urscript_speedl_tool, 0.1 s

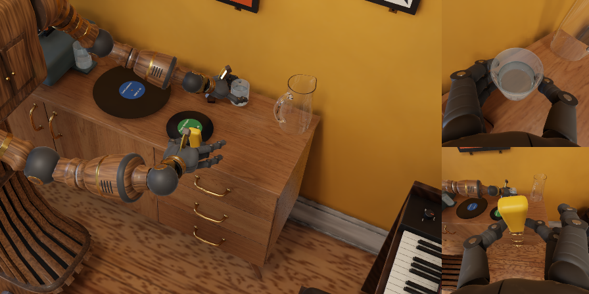R -18 1216 1044, 30 41 86, 94 -1 -33, 28, tips 0 -23 144, 23 78 145, 0 23 146, -23 77 145. L 139 1536 1582, 75 54 38, 42 5 -91, 64, tips 0 43 145, 23 -36 146, 0 -38 146, -23 -37 147. Camera 1609, 3 76 65, 100 -5 0

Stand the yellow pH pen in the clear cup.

speedl(in_tool([0.000, 0.000, 0.000, 0.00, 0.00, 0.00]), a=5) # right
rq_move(228) # right
set_thumb([0.000, 0.000, 0.000]) # right
set_index([0.000, 0.000, 0.000]) # right
set_middle([0.000, 0.000, 0.000]) # right
set_ring([0.000, 0.000, 0.000]) # right
speedl(in_tool([0.121, 0.018, -0.083, -0.09, 0.07, 0.01]), a=5) # left
rq_move(156) # left
set_thumb([0.000, 0.000, 0.000]) # left
set_index([0.000, 0.000, 0.000]) # left
set_middle([0.000, 0.000, 0.000]) # left
set_ring([0.000, 0.000, 0.000]) # left
